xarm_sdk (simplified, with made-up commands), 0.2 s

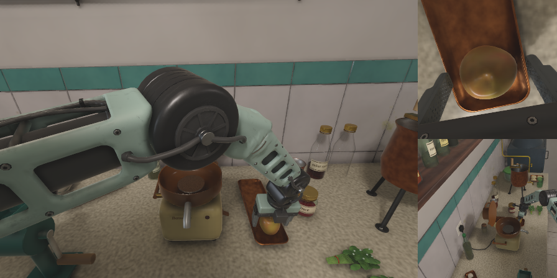R 425 -772 46, 24 -8 -97, -33 -94 -1, 89. Camera 75 -449 541, 86 -30 -42, -34 -94 -2
arm.set_servo_cartesian([424.5, -771.7, 45.9, -179.7, -14.7, -19.3])
arm.set_gripper_position(688)

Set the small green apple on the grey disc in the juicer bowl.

arm.set_servo_cartesian([426.9, -773.0, 35.7, -179.9, -14.8, -19.4])
